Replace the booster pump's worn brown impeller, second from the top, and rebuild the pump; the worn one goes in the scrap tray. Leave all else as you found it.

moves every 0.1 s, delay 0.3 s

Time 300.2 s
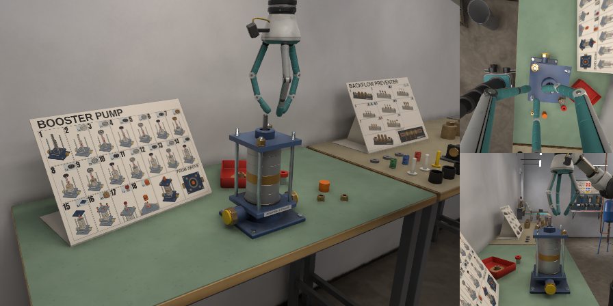C518 R530543460500600501479499598027t500480699i517510699m483510699e613460492

R545524540500453499500e542528545
R541533537500453499500e538533541
R536542532500453499500e535537537
R532549528501453500500e530541533
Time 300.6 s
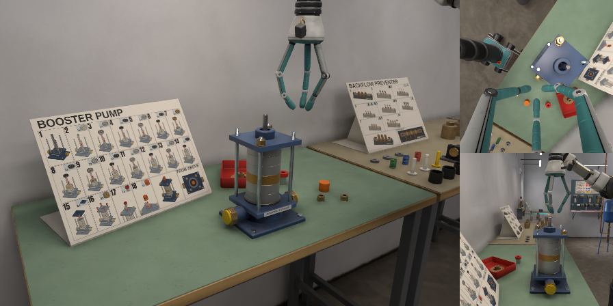C518 R547545475499600500431499572028t500480699i517510699m483510699e629465509

R527554523501453500500e525542528
R523558519501453500500e520544524
R518561515500452500500e515545520
R514563512500452500500e512544517
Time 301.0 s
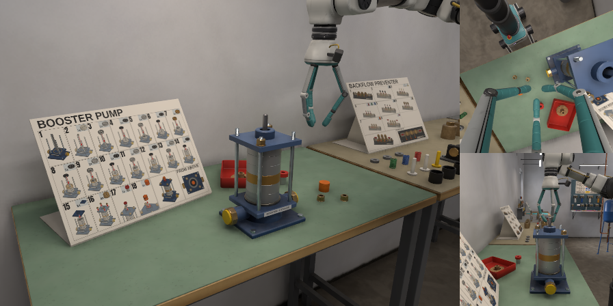C518 R559559487499600500403499525028t500480699i517510699m483510699e642476522

R510564509500453500500e508541513
R509564506501453500500
R506559503501453500500
R504553502501454500500
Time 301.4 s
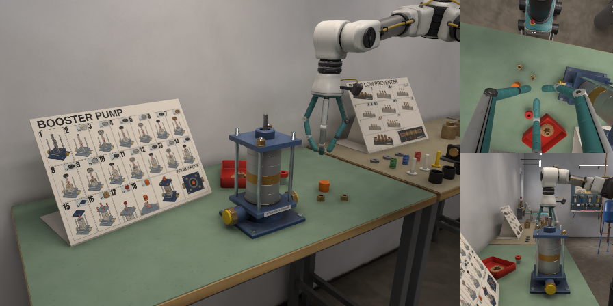C518 R565580492499600500405499470028t500480699i517510699m483510699e647491530

R502543500500459500500
R501534499500466500500e497520501
R500521499500478501500e498511500
hold
